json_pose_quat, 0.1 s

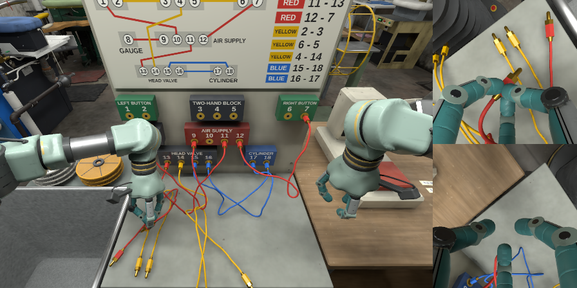R 405 -291 1100, 5 -13 -99, -34 93 -14, 27, tips 0 -21 146, 19 10 146, -19 10 146. L 414 183 998, -40 1 -92, 7 100 -2, 2, tips 0 4 142, 10 -4 145, -12 -3 145. Base. Head 0 40. Camera 112 0 1533, 76 0 -65, 0 -100 0
{"right": {"position": [0.405, -0.291, 1.100], "rotation": [0.014, -0.172, 0.983, -0.070], "gripper": 0.027, "thumb": [0.000, -0.021, 0.146], "index": [0.019, 0.010, 0.146], "middle": [-0.019, 0.010, 0.146]}, "left": {"position": [0.414, 0.183, 0.998], "rotation": [0.202, -0.038, -0.979, 0.002], "gripper": 0.002, "thumb": [0.000, 0.004, 0.142], "index": [0.010, -0.004, 0.145], "middle": [-0.012, -0.003, 0.145]}, "base": [0.000, 0.000, 0.000], "head": [0.002, 0.703]}

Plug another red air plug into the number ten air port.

{"right": {"index": [0.019, 0.011, 0.146], "middle": [-0.019, 0.010, 0.147]}, "left": {"position": [0.426, 0.163, 1.018], "rotation": [0.157, -0.320, -0.933, 0.046], "gripper": 0.000, "thumb": [0.000, -0.001, 0.139], "index": [-0.006, 0.003, 0.134], "middle": [0.006, 0.003, 0.134]}}
